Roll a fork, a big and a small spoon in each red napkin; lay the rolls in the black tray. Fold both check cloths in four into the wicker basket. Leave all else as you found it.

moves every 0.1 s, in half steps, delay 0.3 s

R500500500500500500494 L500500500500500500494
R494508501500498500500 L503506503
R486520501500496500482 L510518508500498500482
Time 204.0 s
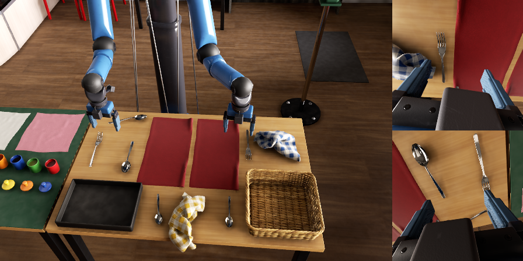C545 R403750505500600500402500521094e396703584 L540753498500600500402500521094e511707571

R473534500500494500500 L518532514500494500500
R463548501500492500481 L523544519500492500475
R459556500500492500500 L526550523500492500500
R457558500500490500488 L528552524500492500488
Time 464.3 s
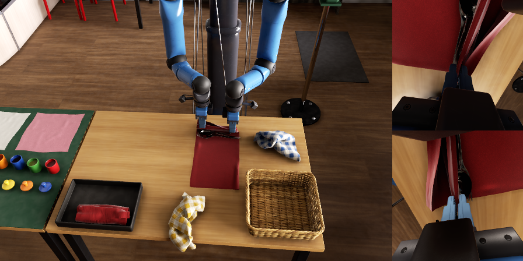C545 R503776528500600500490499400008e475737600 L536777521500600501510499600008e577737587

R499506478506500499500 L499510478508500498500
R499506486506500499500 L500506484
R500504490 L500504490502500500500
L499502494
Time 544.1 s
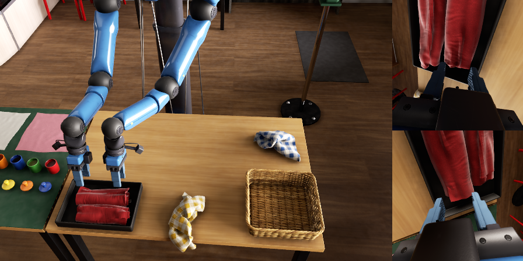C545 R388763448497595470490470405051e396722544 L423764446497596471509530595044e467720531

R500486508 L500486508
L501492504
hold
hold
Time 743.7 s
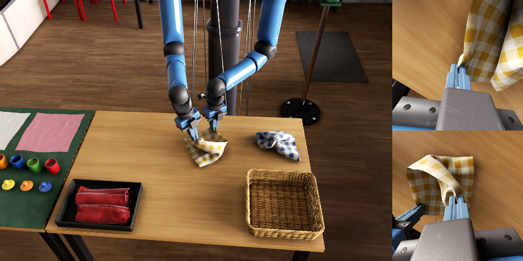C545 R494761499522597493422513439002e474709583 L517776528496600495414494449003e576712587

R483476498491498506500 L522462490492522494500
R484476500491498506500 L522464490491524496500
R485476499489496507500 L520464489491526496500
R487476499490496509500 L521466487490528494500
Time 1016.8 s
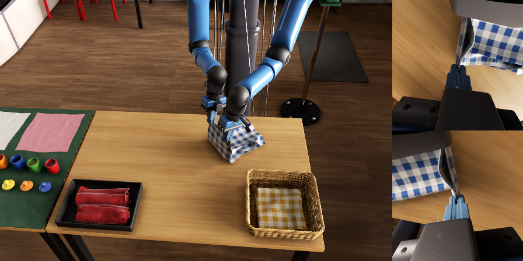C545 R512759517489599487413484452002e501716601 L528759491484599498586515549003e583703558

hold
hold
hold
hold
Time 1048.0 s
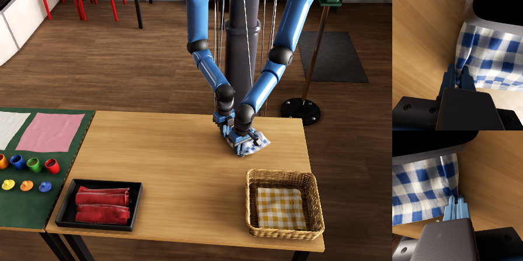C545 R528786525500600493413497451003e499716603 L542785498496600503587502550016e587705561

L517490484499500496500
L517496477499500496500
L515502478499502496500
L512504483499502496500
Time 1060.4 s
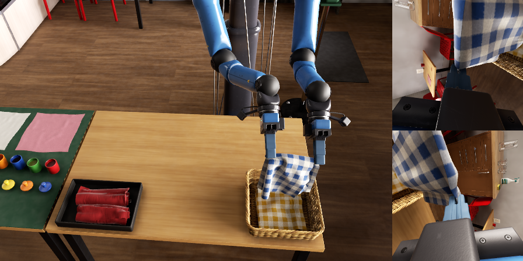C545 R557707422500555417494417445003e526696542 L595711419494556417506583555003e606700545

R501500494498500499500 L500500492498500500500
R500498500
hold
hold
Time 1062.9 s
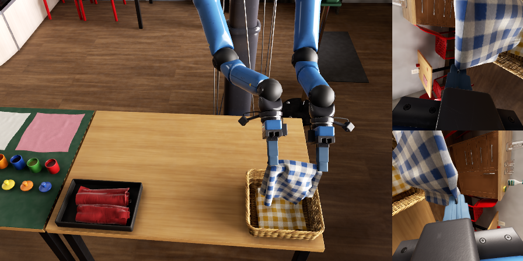C545 R558708418501563422494422437003e527691535 L595712414495563422506578562003e605694537

R500504510512498499500 L500504508512500499500
R500504508512498499500 L502504510512500499500
R500504508512500499500 L502502508510500500500
R500504508510500500500 L499502506510498500500
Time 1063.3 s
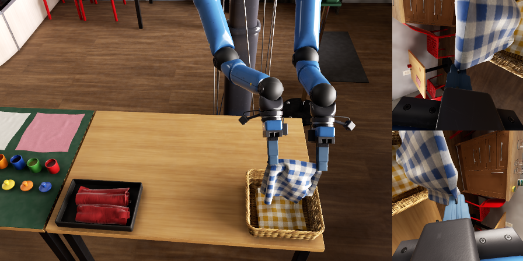C545 R558709420502569428494428431003e528689534 L595713416496570428507572569003e605692535

R501502506508500500500 L499504506510498500500
R501502504508500498500 L499502506506500501500
R499502504506500499500 L501500504504500499500
hold
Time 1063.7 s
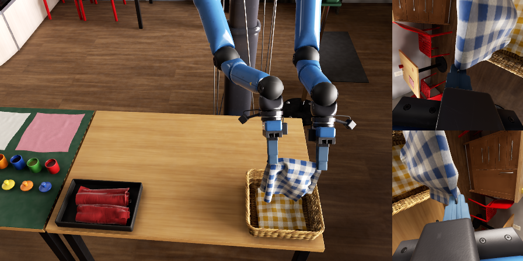C545 R558710421502575434493434425003e528687532 L596714418497575434507566575003e605690533

hold
hold
hold
hold
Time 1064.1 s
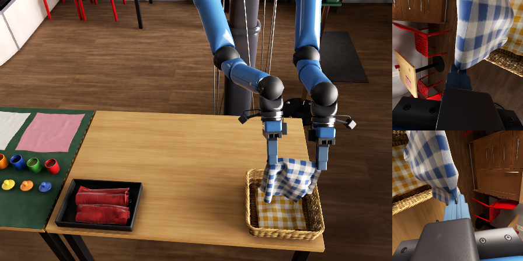C545 R558710422503576436493436424003e528686531 L596715418497576436507564576003e605690533

hold
hold
L499498502
hold
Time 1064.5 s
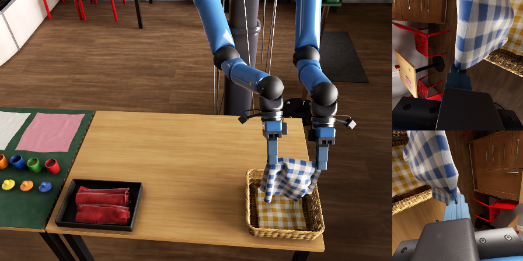C545 R558710422503576436493436424003e528686531 L596714418497576436507565576003e605690533

hold
hold
hold
hold
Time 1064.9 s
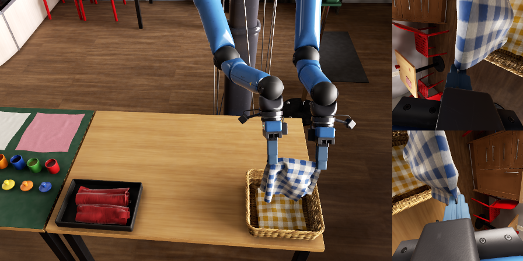C545 R558710422503576435493436424003e528686531 L596714418497576436507565576003e605690533

hold
hold
hold
hold
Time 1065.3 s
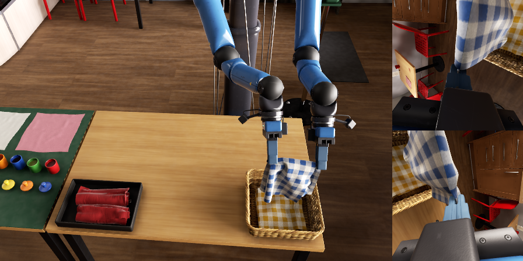C545 R558710422503576435493436424003e528687531 L596714418497576436507565576003e605690533

R500500500 L500500500
R500508500e500508500 L500508500e502508500
R500520500e500522500 L500520500e502522500
R500534500e500536500 L500534502e502536500
R500546500e500542502 L500546500e502542501
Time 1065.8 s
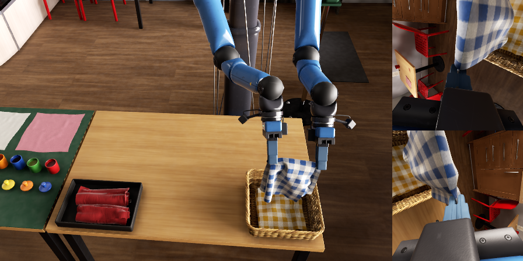C545 R558711422503576435493436424003e528687531 L596715418497576436507565576003e605690533

R500552500e500544502 L500552500e500542502
R500546502e500542502 L500544500e500540500
R500538502e500540500 L500538500e502540500
R500538502e500540500 L500538502e502540500
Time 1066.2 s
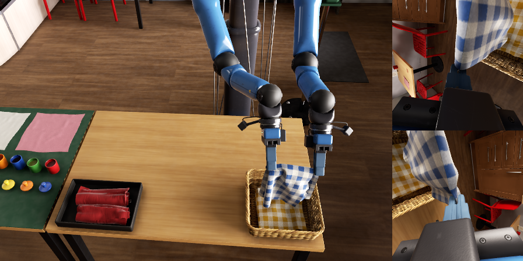C545 R558720422503576435493436424003e528693531 L596724418497576436507564576003e605697533

R500538500e500540500 L500538502e502540500
R500540500e500540500 L500540500e500540500
R500538500e500540500 L500540500e500540500
R500538500e500540500 L500538500e500540500
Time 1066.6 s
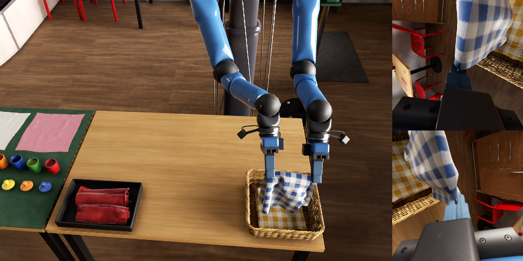C545 R558729422503576435493436424003e528703532 L596733418497576436507564576003e605706533

R499536502e500540500 L500536502e500540500
R499530502e500538500 L500530502e501538498
R500518500e501530498 L498518500e501530496
R500506500
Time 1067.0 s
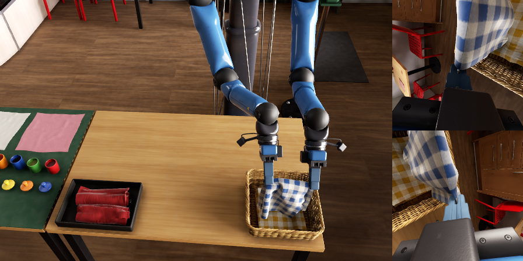C545 R558739422503576435493436424003e528714532 L596743418497576436507565576003e605717533

hold
hold
hold
hold
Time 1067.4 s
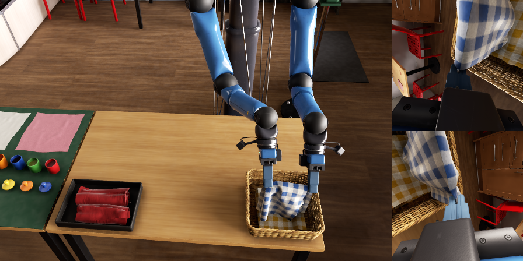C545 R558742422503576436493436424003e528718531 L596745418497576435507565576003e605721533

hold
hold
L500500502
hold
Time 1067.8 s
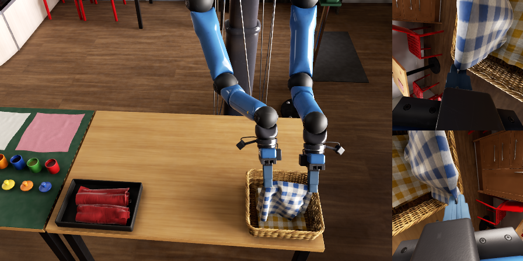C545 R558742422503576435493436424003e528718531 L596745418497576436507565576003e605721533

hold
hold
hold
hold
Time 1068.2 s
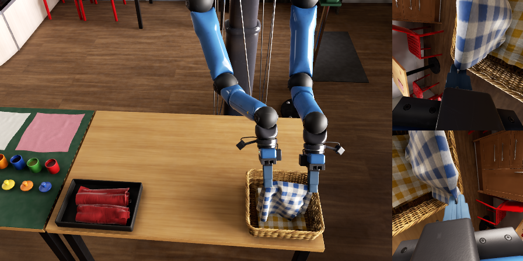C545 R558742422503576435493436424003e528718531 L596746418497576436507565576003e605721533

hold
hold
hold
hold
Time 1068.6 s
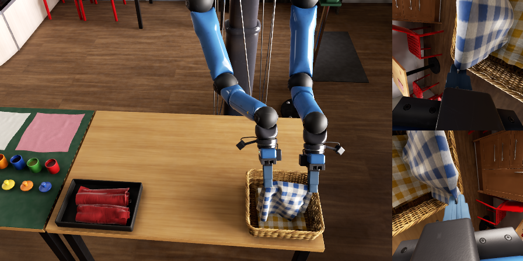C545 R558742422503576435493436424003e528718531 L596746418497576436507565576003e605721533

hold
hold
R501498494 L500498492
R498498484498500500500 L500496484
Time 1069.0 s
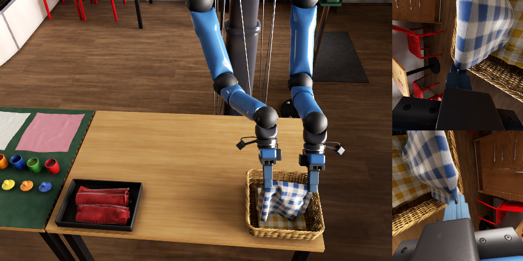C545 R558742422503576435493436424003e528718531 L596746418497576436507565576003e605721533

R496498476 L499496478
R497498472498500500500 L498496474498502500500
R497498472 L497494472
R498496474498500500500 L498496474498500500500
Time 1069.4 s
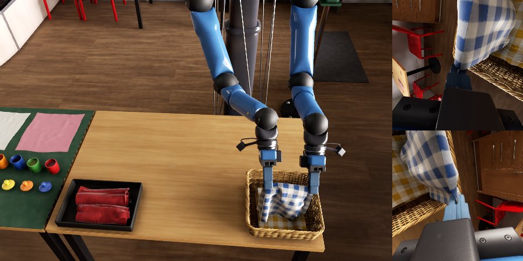C545 R558741419502576435493435424003e528717530 L596745416497576436507564576003e605720531

R498496476498500500500 L498498476
R496498476498500500500 L498498476498500500500
R496498476496500501500 L499498478496500501500
R497500478 L499498478496500501500
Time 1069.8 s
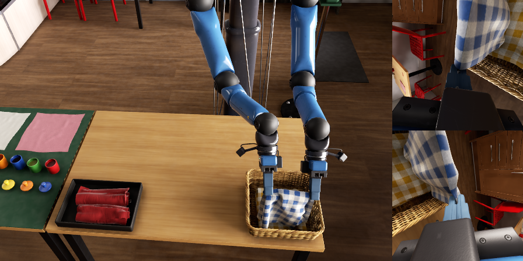C545 R557741413502575434493434425003e528712526 L595745409496576435507565575003e604715527

R499500480496500499500 L499500478496500501500
R499500480494500499500 L499500478494500501500
R499504478494500501500 L499504480
R499506478496500501500 L499504480496500501500
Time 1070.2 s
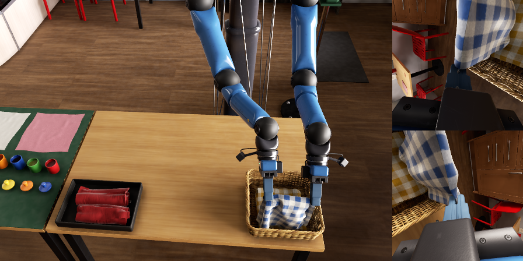C545 R557741407502573432493432427003e529706522 L594744403496574433507568573003e604709522

R498508482496500501500 L498506482494500499500
R499508486496500501500 L498508484494500499500
R500508490496500501500 L500508490
R499508494 L501506496
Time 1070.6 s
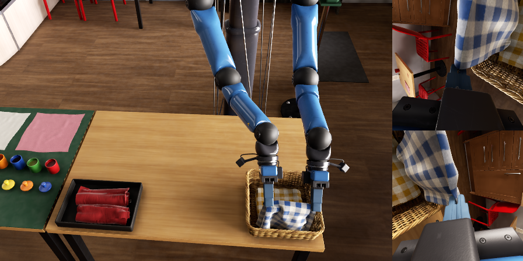C545 R556742403501571430493430429003e529703520 L594746399495572430507570571003e604705520

R500508502 L500506502
R500506510 L500506508
R502508516504500499500 L499506515502500500500
R501508520 L500506518504500501500
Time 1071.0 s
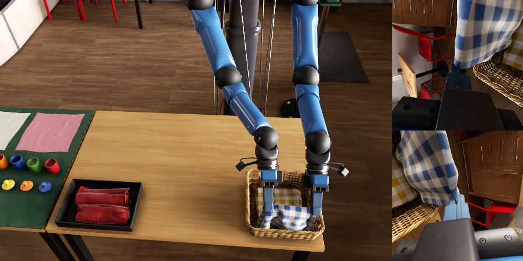C545 R556745401501570428493428431003e529700518 L594748397495570429507571570003e604703519

R501508522506498499500 L501510522506500501500
R502508524508498500500 L502508524508500498500
R502508524508500500500 L502508524508500498500
R502510526508500500500 L501508522508500500500
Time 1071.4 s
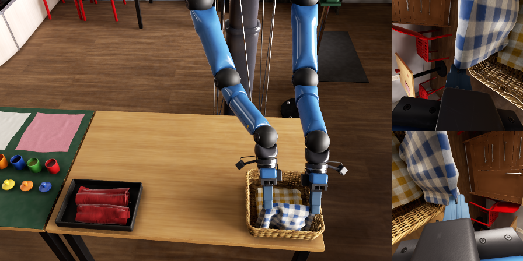C545 R556747405502572430493431428003e529705521 L594750401495572431507569572003e604707521

R502510524508500500500 L503510522508500500500
R501510522508500500500 L503512522508500500500
R501510520508500500500 L501510520508500500500
R501512520510500500500 L500510518510500500500
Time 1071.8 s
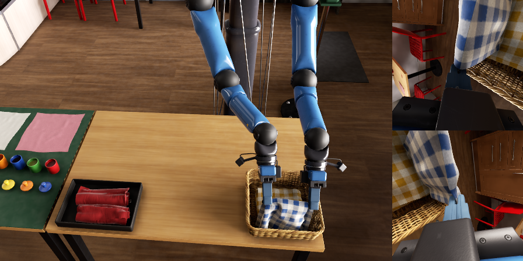C545 R557749410502575434493435425003e528708523 L595751406496576435508565576003e604710523

R501514522510500500500 L501512520510500500500
R501514522508500500500 L501514520510500500500
R501514522508500498500 L503514520508500498500
R501512522510500498500 L503512520508500498500
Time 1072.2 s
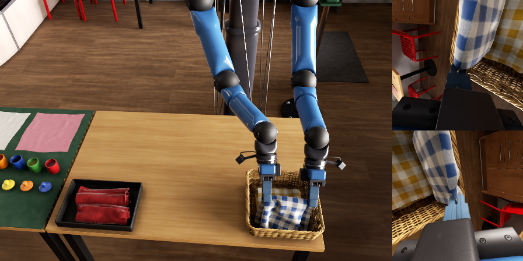C545 R557751414502580440493440420003e528710524 L595754410496580440508560580003e604711524

R501512520508500500500 L500512518508500500500
R500512516506500501500 L499510515508500500500
R501510512506500501500 L501508512
R500506508504500499500 L502504508504500499500
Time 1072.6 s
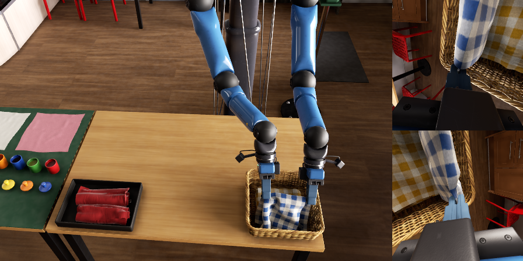C545 R558755420503584445492446416003e528712526 L595757415497584446508554584003e604713526

R501502506502500500500 L501504506
hold
hold
L500498500
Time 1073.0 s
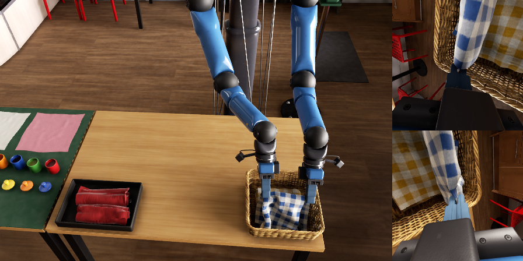C545 R558757422503585448492448415003e528713527 L596759417497586449509551586003e604714526

hold
R499502504502500500500 L499502504502500500500
R500506510504500499500 L500506510504500501500
R500512516506500501500 L501510514506500501500
R501514520508500500500 L502512518508500498500
R503514520510500500500 L500514518508500498500
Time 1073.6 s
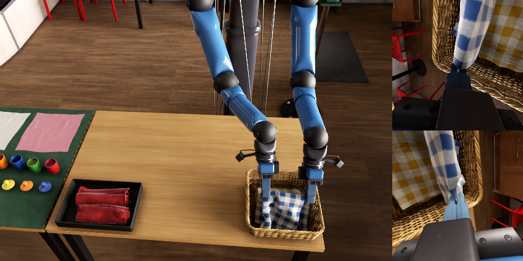C545 R558757422503586449492449414003e528713527 L596759417497587450509550586003e604714526

R503514520510500500500 L500512516508500500500
R501514520508500498500 L502512518510500500500
R501516520508500498500 L502514518510500500500
R500516518510500500500 L502514518508500500500
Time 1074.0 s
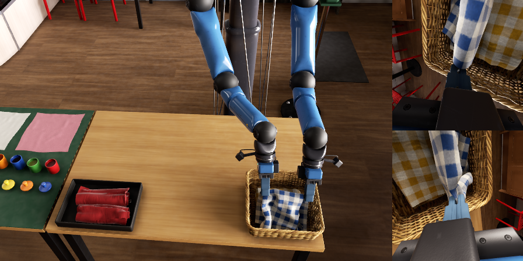C545 R558760426504589454492455411003e528714528 L596762421498589455509545589003e604715527

R500516518510500500500 L502514516508500500500
R502514518508500500500 L502514516510500498500
R502516518508500500500 L500514516510500498500
R501516520510500500500 L500514516508500500500
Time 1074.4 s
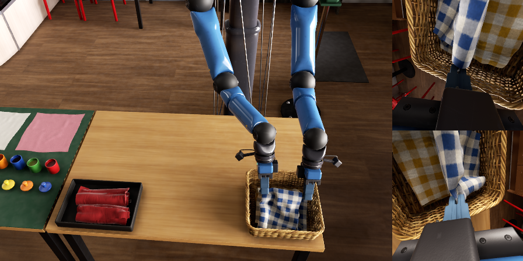C545 R559764431504592461491461408003e528715528 L597766425498592461509539592003e605715527

R501516520510500500500 L500514516508500500500
R500516518510500500500 L502514516510500500500
R502516518510500498500 L502514516510500500500
R502516516510500498500 L502514516510500500500
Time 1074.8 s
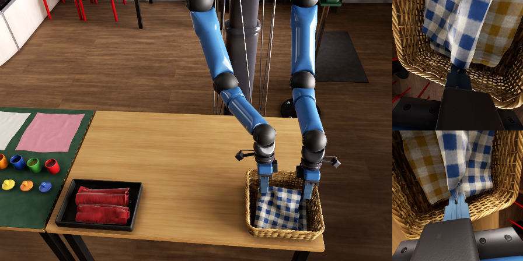C545 R559767435505594467491467406003e528715529 L597769428499595467510533594003e604715527

R500518516510500500500 L502516516510500500500
R500518516508500500500 L502516516510500498500
R500516518508500500500 L502516516510500498500
R501518520510500500500 L499514515508500500500
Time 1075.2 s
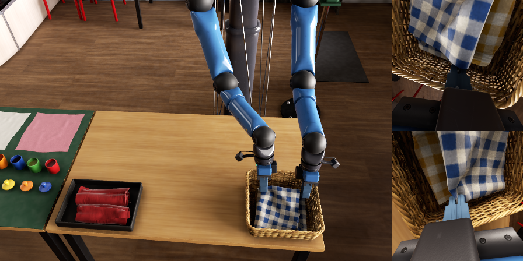C545 R560772439506597475491476403003e528715528 L597773432499597476510524596003e605713526

R502518518510500500500 L499514515508500500500
R501516514510500500500 L501514514508500500500
R501514512508500498500 L501512512508500500500
R500510510506500499500 L502508508506500499500
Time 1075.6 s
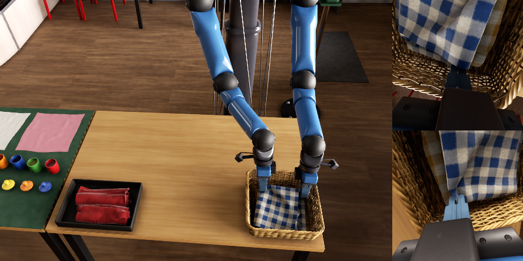C545 R560776442506598481490481402003e528715529 L597776435500598481510519598003e604713525

R500508508 L501506506504500499500
R499502504
hold
hold
